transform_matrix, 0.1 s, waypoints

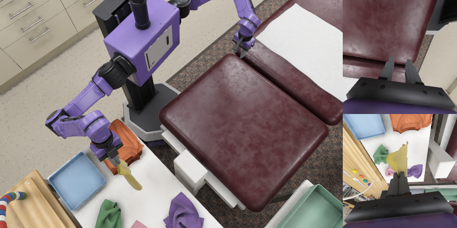R 334 -521 1100, 28 -20 -94, 20 97 -15, 5. L 418 279 942, 0 0 -100, -99 17 0, 32. Base. Camera 654 -547 2024, -26 30 -92, 80 60 -4
right matrix: -0.939 0.196 0.283 0.334 0.141 0.969 -0.202 -0.521 -0.314 -0.150 -0.938 1.100; gripper: 0.005
left matrix: -0.172 -0.985 -0.001 0.418 -0.985 0.172 -0.003 0.279 0.003 0.000 -1.000 0.942; gripper: 0.032
base: 0.000 0.000 0.000

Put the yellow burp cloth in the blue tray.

right matrix: -0.929 0.196 0.315 0.318 0.139 0.971 -0.193 -0.553 -0.344 -0.135 -0.929 1.101; gripper: 0.000
left matrix: -0.170 -0.985 0.013 0.418 -0.985 0.170 -0.002 0.280 0.000 -0.013 -1.000 0.941
